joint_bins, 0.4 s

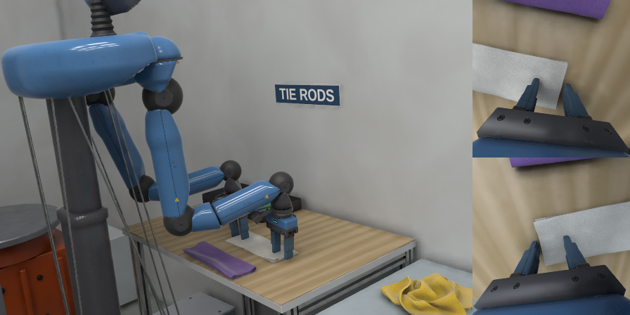R joints 27 -5 113 5 -110 -22, 366 -340 876, 0 9 -100, 5 99 9, 48. L joints -46 12 93 4 -101 44, 378 -111 876, 0 -9 -100, 5 99 -9, 48. Torso joints 737. Base. Camera -689 -1557 1544, 59 78 -22, 78 -61 -9

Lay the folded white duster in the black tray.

128 128 124 128 131 128 131 128 128 124 128 131 128 129 128 128 128 128
